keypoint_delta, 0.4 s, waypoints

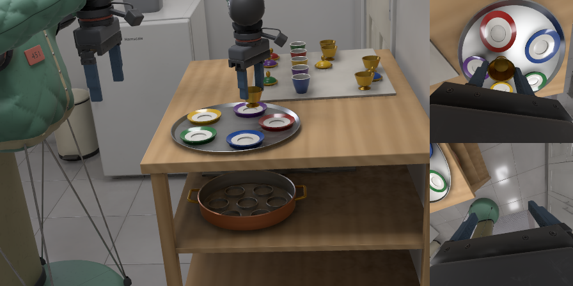R -242 352 1138, 0 100 0, -20 0 -98, 110. L 46 498 1453, -1 100 1, -63 0 -77, 54. Base. Camera 594, -4 40 92, 100 9 0

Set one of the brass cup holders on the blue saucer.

R500500501500500499500500499 L478514411507500505495501490 B500500500
